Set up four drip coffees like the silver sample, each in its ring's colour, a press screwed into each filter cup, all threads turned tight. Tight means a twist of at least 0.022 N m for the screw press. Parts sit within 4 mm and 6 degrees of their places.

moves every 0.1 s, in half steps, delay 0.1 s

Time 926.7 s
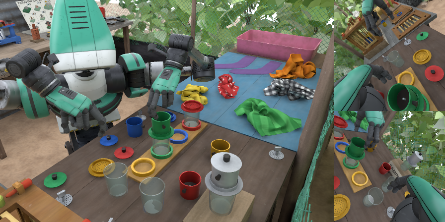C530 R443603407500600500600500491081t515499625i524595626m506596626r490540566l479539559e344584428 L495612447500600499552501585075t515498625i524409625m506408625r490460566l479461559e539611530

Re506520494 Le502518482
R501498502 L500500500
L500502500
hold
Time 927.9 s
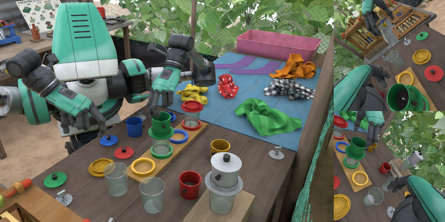C530 R443604407500600500600500491081t515499625i524595626m506596626r490540566l479539559e345589427 L495612448500600499552501585072t515503625i520401626m505432616r490460566l479461559e540615527

Lm501516467
hold
Li500499500m500501494
hold
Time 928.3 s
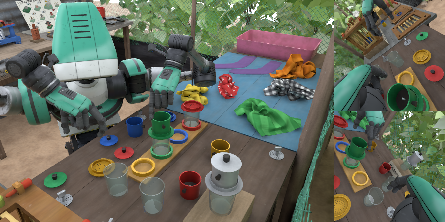C530 R443604407500600500600500491081t515499625i524595626m506596626r490540566l479539559e345589427 L495612448500600499552501585071t515512623i515396624m506456577r490460566l479461559e540615527

hold
hold
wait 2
L522490500500496500500t500492502i500507502
L548484500500490500500t500486502i500512502
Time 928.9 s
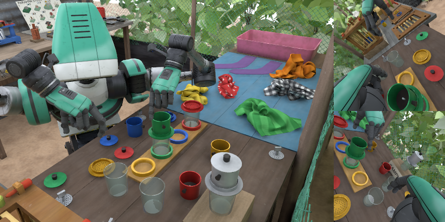C530 R443604407500600500600500491081t515499625i524595626m506596626r490540566l479539559e345589427 L496612448500600499552501585071t515512623i515395624m506456574r490460566l479461559e540615527

L577498500500488500500t500484501i500516501
L597518498500486500500t500488500i500511500
L606530497500484500500t500490500i500510500
L604534498500484500500t500488500i500511500
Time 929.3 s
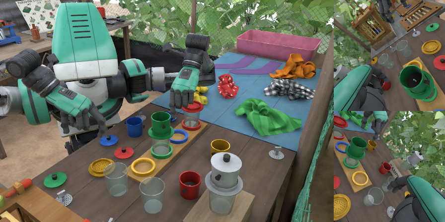C530 R443604407500600500600500491081t515499625i524595626m506596626r490540566l479539559e345589427 L513613447500600499543501590045t515494624i515412626m506456574r490460566l479461559e541616531

L603536500502486499500t500487500i500511500
L603538500502486499500t500489500i500511500
L604538498500484500500t500491500i500512500
L603538497500484500500t500492500i500512500
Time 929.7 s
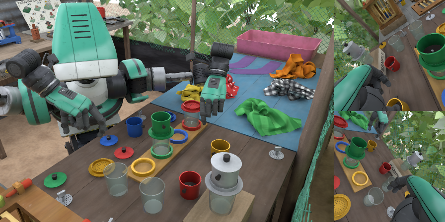C530 R443604407500600500600500491081t515499625i524595626m506596626r490540566l479539559e345589427 L536621447500600500533500594024t515480625i515426626m506457574r490460566l479461559e541620537

L603538497499486498500t500491500i500507500
L602540498499486498500t500496500i500505500
L602538498500484500500t500496500e501500494
L602538498502484499500t500497499i500506499m500500499
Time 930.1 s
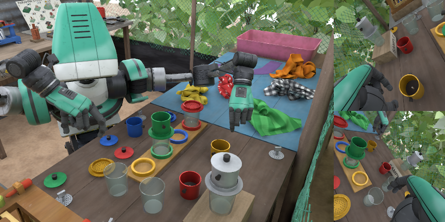C530 R443604407500600500600500491081t515499625i524595626m506596626r490540566l479539559e345589427 L558630447499600500522500597011t515472625i515436626m506457574r490460566l479461559e541622538

L603536497501484497500t500498500i500500499m501500500
L603536497499486498500m500500501
L602538498499486498500m500500501
L599538497500484500500
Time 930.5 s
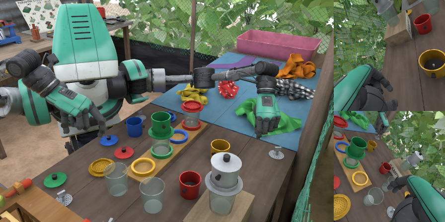C530 R443604407500600500600500491081t515499625i524595626m506596626r490540566l479539559e346589427 L581638447499600500511500599008t515470625i516437625m506456575r490460566l479461559e541622533

L585532494500486500500
L564522496499490498500
L534510497
L511500498
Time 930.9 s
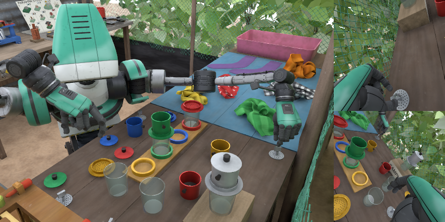C530 R443604406500600500600500491081t515499625i524595626m506596626r490540566l479539559e346589427 L598645447499600500502500600008t515470625i516437625m506456575r490460566l479461559e540621521

hold
hold
L501510494502506499500
L503520491502510499500
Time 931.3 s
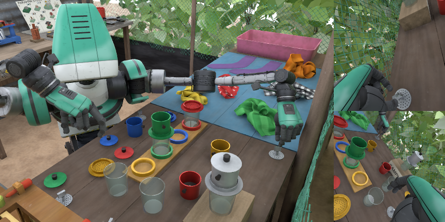C530 R443604407500600500600500491081t515499625i524595626m506596626r490540566l479539559e346589427 L598645446500600500503500600008t515470625i516437625m506456575r490460566l479461559e540621520

L502524492499508498500
L501522497t500496500i500501501
L500516500t500494500i500503501
L498508501t500494500i500504500
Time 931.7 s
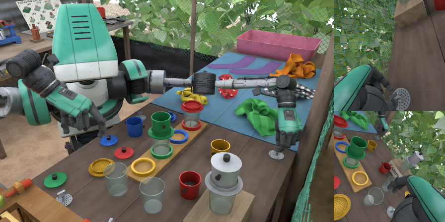C530 R443604407500600500600500491081t515499625i524595626m506596626r490540566l479539559e346589427 L599650445501600500508500600006t515468625i516437626m506456575r490460566l479461559e539622517

L498504501t500494500i500507500
L500500500t500494500i500506500
Lt500494500i501506500
Lt500496498i501505498m500500499
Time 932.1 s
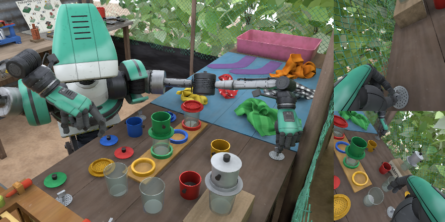C530 R443604407500600500600500491081t515499625i524595626m506596626r490540566l479539559e346589427 L599651445501600500508500600000t515462625i516442627m506456575r490460566l479461559e539622518

L498496501t501491496i502510496m500500497r500499498l500499498
L491478501500498500500t501487494i502514494r500500497l501500497
L478456500500494500500t502486495m500500497r500500497l501500497
L451442499500490500500m500500497r500500497l501500497e509492549
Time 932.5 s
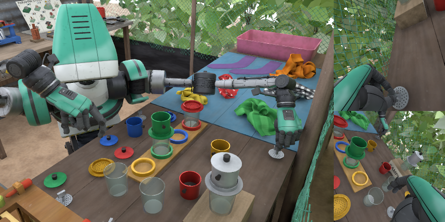C530 R443604406500600500600500491081t515499625i524595626m506596626r490540566l479539559e346589427 L597648445501600500506500600000t515462624i516444625m506456572r490460564l479461557e540622519

L425442499500484500500m500500497r500500497
L411446499501482502500m500500497r500500497l500500498
L408450498501482502500m500500497r500500497l500500498
L407452497500484500500
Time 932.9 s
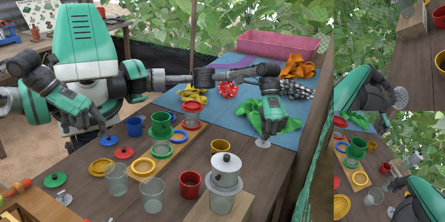C530 R443604407500600500600500491081t515499625i524595626m506596626r490540566l479539559e346589427 L581636444501600500495500600000t515462624i516444625m506456568r491460560l479461554e541622531

L408452498500484500500m500500497r500499498l500499498
L408450498499482503500
L407450497499482503500m500500497r499499498
L407452497500484500500e499484496
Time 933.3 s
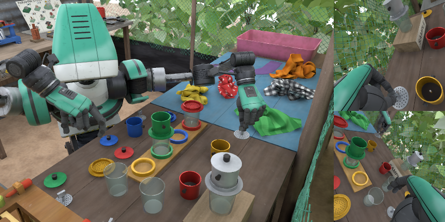C530 R443604407500600500600500491081t515499625i524595626m506596626r490540566l479539559e346589427 L562626443500600500482500598000t515462624i516444625m506456565r491459558l479460552e541621537

L407452497501484502500m500499498r499499499l500499499e499480491
L409452495501482502500
L409452495501482502500
L408452498500484500500r500498499
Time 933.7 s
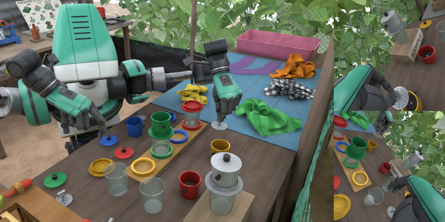C530 R443604407500600500600500491081t515499625i524595626m506596626r490540566l479539559e346589427 L542616442500600501470500595000t515462624i516444625m507455563r490459557l478459551e541617535

L411454499498484501500
L424460497499486503500
L440470496501490502500
L467482498
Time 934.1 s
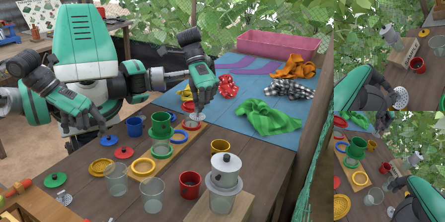C530 R443604407500600500600500491081t515499625i524595626m506596626r490540566l479539559e346589427 L524607441500600500459500591000t515462624i516444625m507455563r490457556l478459551e540612527

L488492500500498500500
hold
hold
L500500500
R500500500 L502502499
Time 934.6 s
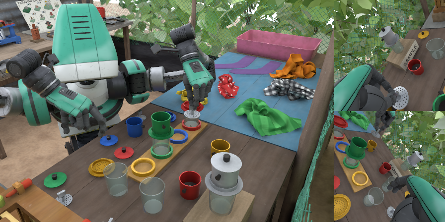C530 R443604407500600500600500491081t515499625i524595626m506596626r490540566l479539559e346589427 L521605441500600500458500591000t515462624i516444625m507455563r490457556l478459551e539610524

Re497494502 Le500494507
R500502500
Re495486503 Le499486513
L500504500e499488513
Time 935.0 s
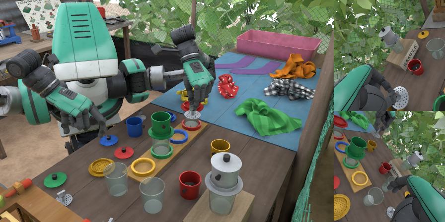C530 R443604407500600500600500491081t515499625i524595626m506596626r490540566l479539559e345588427 L521605441500600500458500591000t515462624i516444625m507455563r490457556l478459551e539609524

Re493480507 Le498480518
Re494482506 Le498482518
Re493476507 Le498476518
R500502500e493474507 Le496474519
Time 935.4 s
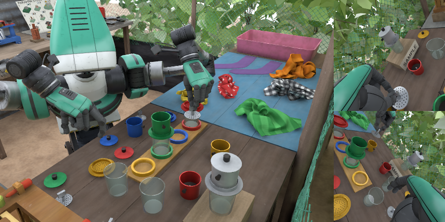C530 R443604407500600500600500491081t515499625i524595626m506596626r490540566l479539559e344585428 L521606441500600500458500591000t515462624i516444625m507455563r490457556l478459551e539606528

Re491470508 Lt503487495e495470522
Re492470510 Le495470522
R499502498e492468510 Le495468522
Re494468509 Le495466522
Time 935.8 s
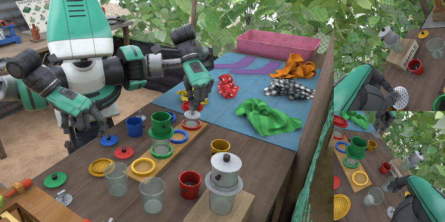C530 R443604407500600500600500491081t515499625i524595626m506596626r490540566l479539559e342578430 L521606441500600500458500591000t515462624i516444625m507455563r490457556l478459551e538600533

Re494464509 L499498498e493462522
R499502503e496464508 Le493462522
Re495458511 L500500500e494456523
Re498460511 Le493458522
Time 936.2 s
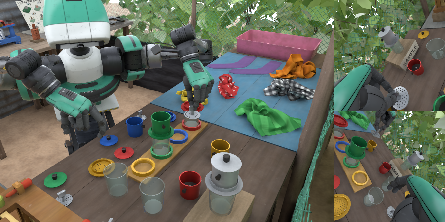C530 R443604406500600500600500491081t515499625i524595626m506596626r490540566l479539559e341571432 L521606441500600500458500591000t515462624i516444625m507455563r490457556l478459551e536592537

Re498466508 Le494464516
Re498468508 Le493466514
Re498464508 Le493462514
Re499462510 L500498500e493458514
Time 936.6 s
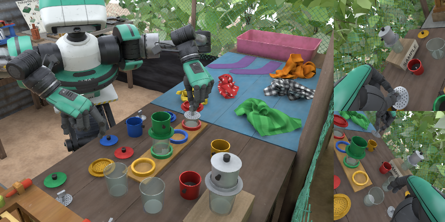C530 R443604406500600501600500491081t515499625i524595626m506596626r490540566l479539559e341563434 L521606441500600501458499591000t515462624i516444625m507455563r490457556l478459551e535584541

Re500468507 Le493462512
Re502470506 Le493464512
Re503466508 L499498498e492462510
R498500501e503464508 Le492460510
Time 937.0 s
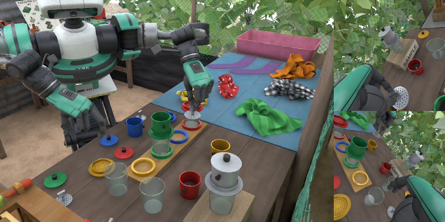C530 R443604407500600501600500491081t515499625i524595626m506596626r490540566l479539559e341555436 L521606441500600500458500591000t515462624i516444625m507455563r490457556l478459551e533575544

Re503466508 Le492460510
Re504466507 Le493460507
R500500500e506470506 L500500500e492462505
Re506470506 Le493464504
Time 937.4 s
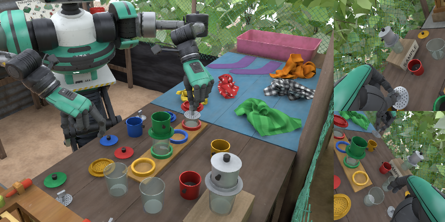C530 R443604407500600501600500491081t515499625i524595626m506596626r490540566l479539559e342548438 L521606441500600500458500591000t515462624i516444625m507455563r490457556l478459551e532567546

Re506472506 L500498500e493466504
Re506472506 Le492468503
R500496500e509464506 Le492464503
Re512460507 Le494466502
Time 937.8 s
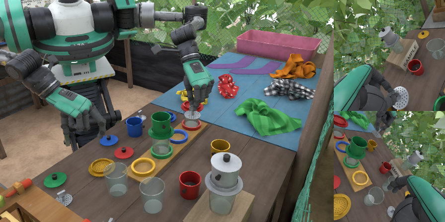C530 R443604406500600501600500491081t515499625i524595626m506596626r490540566l479539559e343542439 L521606441500600500458500591000t515462624i516444625m507455563r490457556l478459551e530559547

Re512462507 L498498501e496474501
R498500501e511468505 L500498500e496480501
Re509470506 Le496482501
Re509472503 Le497482499
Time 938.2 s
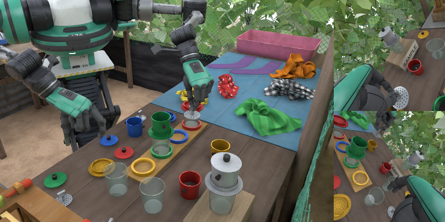C530 R443604407500600501600500491081t515499625i524595626m506596626r490540566l479539559e346534440 L521606441500600501458499591000t515462624i516444625m507455563r490457556l478459551e529553547

Re509478503 Le497488499
R500496500 L500496500
Re504486502
hold
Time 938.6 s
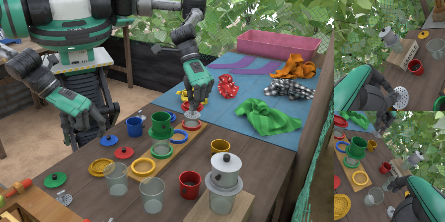C530 R443604407500600501600500491081t515499625i524595626m506596626r490540566l479539559e348529441 L521606441500600500458500591000t515462624i516444625m507455563r490457556l478459551e528550547

hold
hold
hold
hold
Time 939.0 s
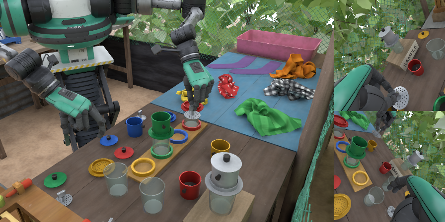C530 R443604407500600501600500491081t515499625i524595626m506596626r490540566l479539559e348528441 L521606441500600500458500591000t515462624i516444625m507455563r490457556l478459551e528549547

hold
L488498503500482500500
L476498506500462500500
L462498508500444500500
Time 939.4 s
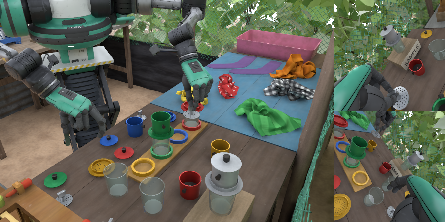C530 R443604407500600501600500491081t515499625i524595626m506596626r490540566l479539559e348528441 L520606442500600500450500587000t515462624i516444625m507455563r490457556l478459551e528549547

L456498510500432500500
L453498509500428500500
L452498510500428500500e476502427
L453500512500426500500
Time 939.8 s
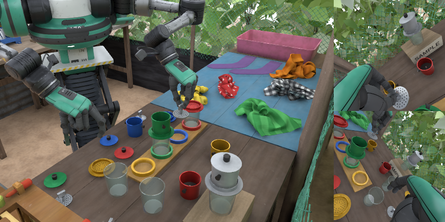C530 R443604407500600501600500491081t515499625i524595626m506596626r490540566l479539559e348528441 L510606444499600500415500553000t515462624i516444625m507455563r490457556l478459551e526551537

L453500512502426499500
L452498510503428501500e460510428
L453500512503430501500e458496432
L461500509500438500500e463482443
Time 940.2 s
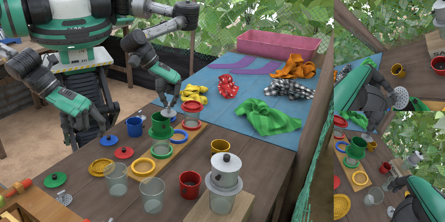C530 R443604407500600501600500491081t515499625i524595626m506596626r490540566l479539559e348528441 L500606446500600500400500502000t515462624i516444625m507455563r490457556l478459551e519553522

L468500506500452500500e471474457
L482498505503474501500e484482475
hold
hold
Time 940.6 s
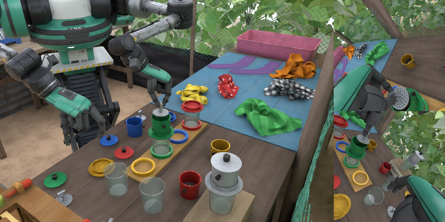C530 R443604407500600501600500491081t515499625i524595626m506596626r490540566l479539559e348529441 L495606447500600500404500473000t515462624i516444625m507455563r490457556l478459551e513549513

L501500502500500500500
hold
hold
L500500507
L500502514e508490509
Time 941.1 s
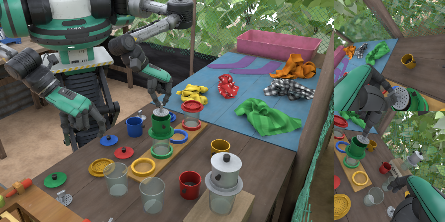C530 R443604407500600501600500491081t515499625i524595626m506596626r490540566l479539559e348528441 L495606447500600500404500473000t515462624i516444625m507455563r490457556l478459551e513549513

L500510512e504488507
L501516504e501490502
L498528501e498492497
L497538499e496496493
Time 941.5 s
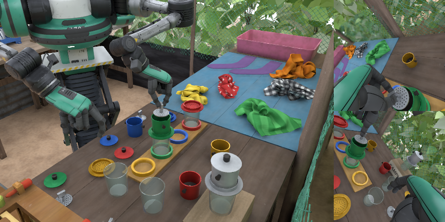C530 R443603407500600501600500491081t515499625i524595626m506596626r490540566l479539559e348528441 L495608449500600500404500473000t515462624i516444625m507455563r490457556l478459551e514547514

L499534498e497500495
L500528500e496506498
L501518502
hold
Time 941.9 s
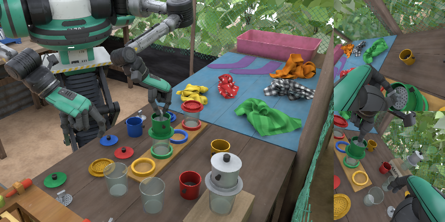C530 R443604407500600501600500491081t515499625i524595626m506596626r490540566l479539559e348528441 L495616449500600501404500473000t515462624i516444625m507455563r490457556l478459551e513548513

hold
hold
hold
L500502500
L500508500
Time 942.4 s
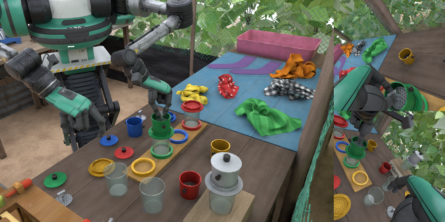C530 R443604407500600501600500491081t515499625i524595626m506596626r490540566l479539559e348528441 L495617449500600500404500473000t515462624i516444625m507455563r490457556l478459551e513548513

L498512501
L498510501
L500510500498500501500
L499510498
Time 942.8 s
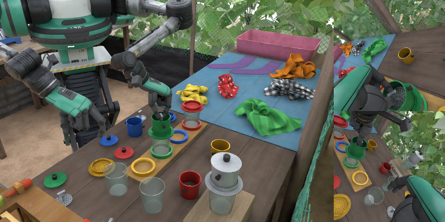C530 R443604407500600501600500491081t515499625i524595626m506596626r490540566l479539559e348528441 L495619449500600500404500473000t515462624i516444625m507455563r490457556l478459551e512549512

L500510500
L500506500
hold
hold
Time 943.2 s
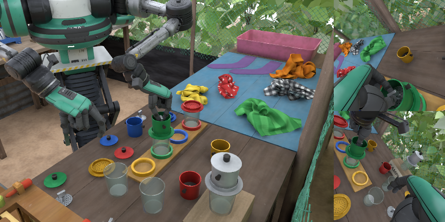C530 R443604407500600501600500491081t515499625i524595626m506596626r490540566l479539559e348528441 L495621449500600500404500473000t516462624i516444625m507455563r490457556l478459551e512550512

Le501510502
Le503526505
Le501544509
Le500548512
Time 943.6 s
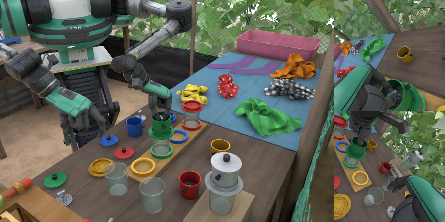C530 R443604407500600501600500491081t515499625i524595626m506596626r490540566l479539559e348528441 L495621449500600500404500473000t516462624i516444625m507455563r490457556l478459551e513552513

Le498546511
Le498536508
L501500502
hold
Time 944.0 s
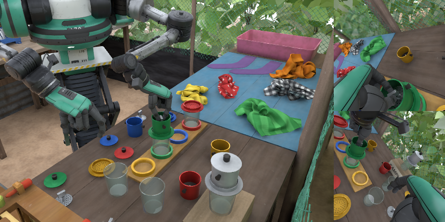C530 R443604407500600501600500491081t515499625i524595626m506596626r490540566l479539559e348528441 L495621449500600500404500473000t516462624i516444625m507455563r490457556l478459551e512562515

hold
hold
L502500499500522500500
L503502498500556500500t501487496i502512496
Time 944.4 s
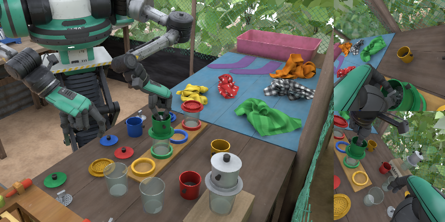C530 R443604407500600501600500491081t515499625i524595626m506596626r490540566l479539559e348528441 L495621449500600500403500475000t516462624i516444625m507455563r490457556l478459551e512562515

L504502499500582500500
L504502499500596500500
L504502499499604498500
L503502498499608498500
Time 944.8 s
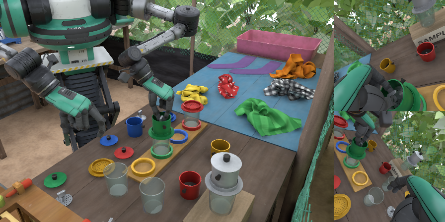C530 R443604407500600501600500491081t515499625i524595626m506596626r490540566l479539559e348528441 L496621449500600500407500536000t515462624i516444625m507455563r490457556l478459551e520559525

L502504496500608500500
L502504496500606500500
L501504497500606500500
L501504497500608500500
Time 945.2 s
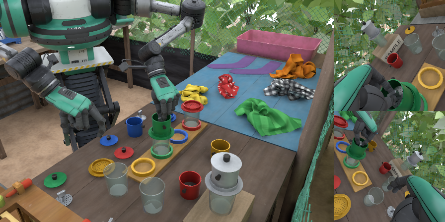C530 R443604407500600501600500491081t515499625i524595626m506596626r490540566l479539559e348528441 L496621448500600501460499592000t515462624i516444625m507455563r490457556l478459551e527555542

L501502497501606502500
L498502497502600506500
L497502495501598509500
L497502495499606503500
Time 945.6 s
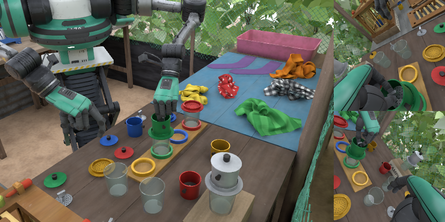C530 R443604407500600501600500491081t515499625i524595626m506596626r490540566l479539559e348528441 L496621448499600502533498594000t515462624i516444626m507455563r490457556l478459551e528552548

L498504497496616498500
L496504498496614501500
L494504499499610503500
L494504499501608502500
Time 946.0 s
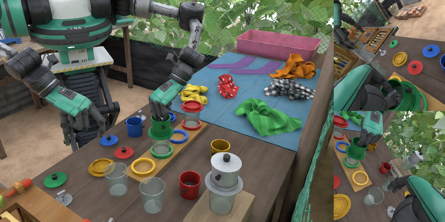C530 R443604407500600501600500491081t515499625i524595626m506596626r490540566l479539559e348528441 L495621447501600500591499541000t515462624i516444626m507455563r490457556l478459551e525557537

L493504500501606502500
L496502501501572502500
L496502501502530499500
L498504501502506499500
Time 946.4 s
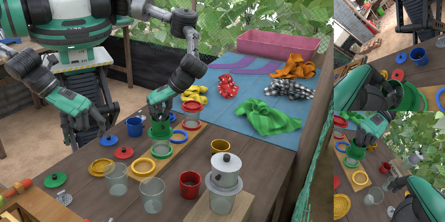C530 R443604406500600501600500491081t515499625i524595626m506596626r490540566l479539559e348528441 L494621447500600499598500481000t515462624i516444626m507455563r490457556l478459551e517560520

hold
hold
L498502501t502489497i502510497
L498500501503500501500t501496499i501504499
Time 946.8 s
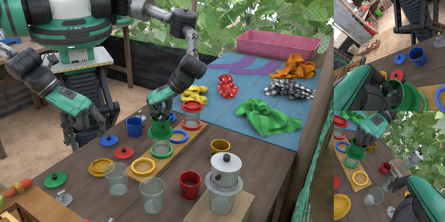C530 R443604407500600501600500491081t515499625i524595626m506596626r490540566l479539559e348528441 L494621447500600500598500480000t515462624i516444626m507455563r490457556l478459551e516560519

Lt500501500i500499500
L500496500501496502500e501492502
L500486500500474500500t500501500i499498500e516488521
L500476500500448500500t500502500i499498500e532488548
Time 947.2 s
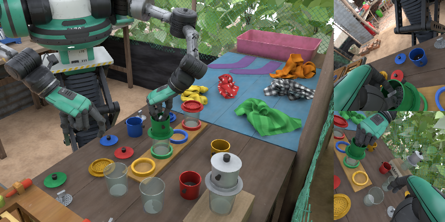C530 R443604407500600501600500491081t515499625i524595626m506596626r490540566l479539559e348528441 L494620447500600501599500483000t515464625i516443626m507455563r490457556l478459551e516559519

L499478503500420500500t500503500i499497500e542490575
L502482503500400500500m500500501e543488591
L502488503500394500500m500499503r500501502l501502503e537482593
L501496504500394500500m500501507r500502506l500502505e528480582
